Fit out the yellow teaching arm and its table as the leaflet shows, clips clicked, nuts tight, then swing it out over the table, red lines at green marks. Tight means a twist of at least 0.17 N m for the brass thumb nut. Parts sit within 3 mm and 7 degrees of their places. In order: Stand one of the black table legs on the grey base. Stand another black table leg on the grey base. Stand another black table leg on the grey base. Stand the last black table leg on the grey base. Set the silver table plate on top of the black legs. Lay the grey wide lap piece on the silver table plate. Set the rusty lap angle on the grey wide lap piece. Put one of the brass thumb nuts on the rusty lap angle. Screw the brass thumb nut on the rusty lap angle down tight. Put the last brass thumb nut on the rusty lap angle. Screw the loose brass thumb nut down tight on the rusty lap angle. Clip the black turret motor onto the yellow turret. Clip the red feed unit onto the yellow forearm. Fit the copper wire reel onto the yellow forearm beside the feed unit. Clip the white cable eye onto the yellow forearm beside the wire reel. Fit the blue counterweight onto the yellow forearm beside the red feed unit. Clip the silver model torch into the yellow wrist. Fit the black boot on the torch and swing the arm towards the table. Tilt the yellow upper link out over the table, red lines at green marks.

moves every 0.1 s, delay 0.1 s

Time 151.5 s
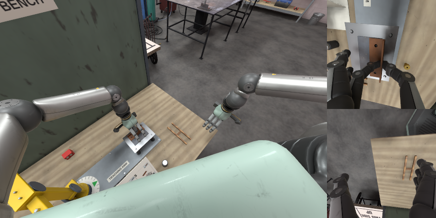C557 R576657334503599516430514430126t500414638i523585640m500585640r477584640e630553289 L451677327511599490429514569000t500509644i523422645m500494646r477422645e396574289

hold
hold
hold
L500501499
L500504498t500485493m500526485
L499503498t500495498m500509496
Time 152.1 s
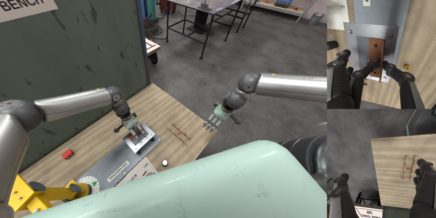C557 R576657334503599516430514430126t500414638i523585640m500585640r477584640e630553289 L451679327510599490429514569000t500509644i523422645m500494646r477422645e396574289

L499499499t500501500m500499500
L499494499
L499489499t500501500
L499481499m500500499
L499476498t500503499m500498499
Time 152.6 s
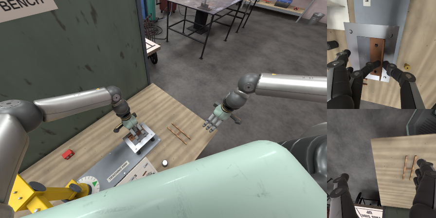C557 R576657334503599516430514430126t500414638i523585640m500585640r477584640e630553289 L451677327511599490429514569002t500510645i523422645m500491647r477422645e395574289

L500476499t500507500i500490495m500493500r500490495
L499481499t500510500i500485491m500490500r500486492
L499489499t500508501i500485491m500492501r500486492
Li500487491r500488492
Li500490492r500491493
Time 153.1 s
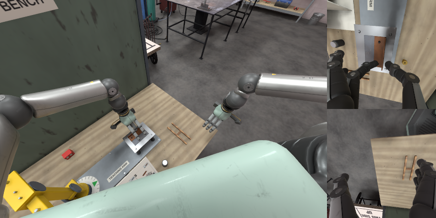C557 R576657334503599516430514430126t500414638i523585640m500585640r477584640e630553289 L451667327511599490429514569018t500518644i523409638m500483646r477410638e393569289

Li500492494m500499500r500492494
Lt500501500m500499500
Lt500508503i500502502m500492502r500501501
Lt500523505i500513509m500474504r500511508
Lt500543503i500518513m500462503r500521514
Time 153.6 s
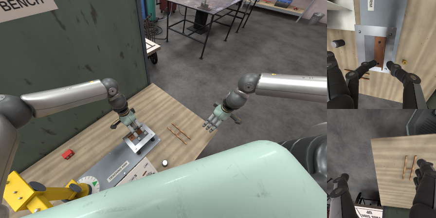C557 R576657334503599516430514430126t500414638i523585640m500585640r477584640e630553289 L451667327511599490429515569025t500522646i523398630m500479647r477400631e393569289

Lt500544499i500522513m500455498r500522513
Lt500535495i500517508r500516508
Lm500483496
Li500504501
Lt500505498
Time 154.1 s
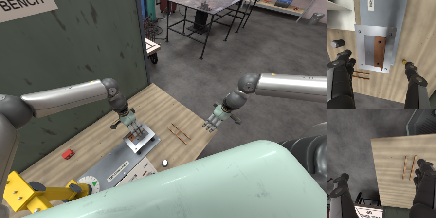C557 R576657334503599516430514430126t500414638i523585640m500585640r477584640e630553289 L451667327511599490429515569125t500571647i523425646m500428648r477425646e393569289

B501499500
B505491502
B512479505
L502500501 B518470507
B519469507
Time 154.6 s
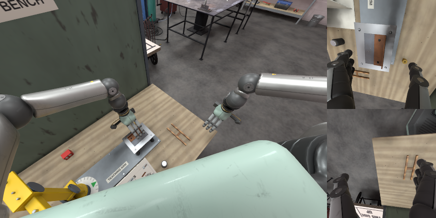C556 R577656335504599517430514430126t500414638i523585640m500585640r477584640e633553291 L452667328511599491429515569126t500576645i523426646m500427647r477426646e395569291

B514477505
hold
hold
hold
hold
